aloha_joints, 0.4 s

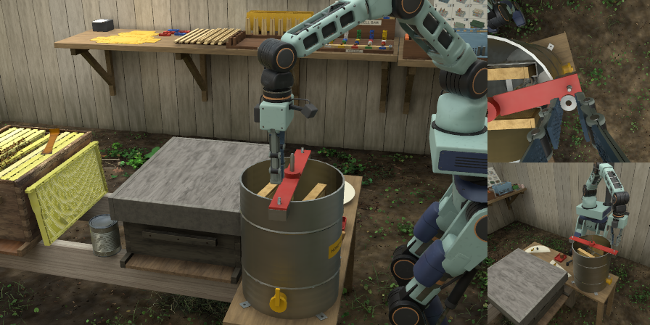R joints -44 45 -1 67 1 69 44, 472 426 447, -1 0 -100, 1 100 0, 22. Torso joints 374. Base. Camera 232 1605 1000, 24 -88 -40, -97 -25 -2
[-0.772, 0.777, -0.011, 1.163, 0.012, 1.207, 0.772, 0.16, 0.374, 0.000, 0.000, 0.000]

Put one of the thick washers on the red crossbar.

[-0.778, 0.806, -0.009, 1.209, 0.012, 1.131, 0.779, 0.00, 0.374, 0.000, 0.000, 0.000]
